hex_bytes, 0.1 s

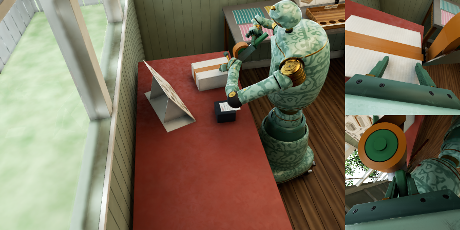R 417 1130 1750, -27 32 -91, 60 80 11, 22. L 227 1233 1673, -13 64 76, 99 0 17, 72. Base. Camera 1353, -8 70 71, 99 11 0

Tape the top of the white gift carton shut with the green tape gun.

803806803800800800E46800800800800800800591800800800
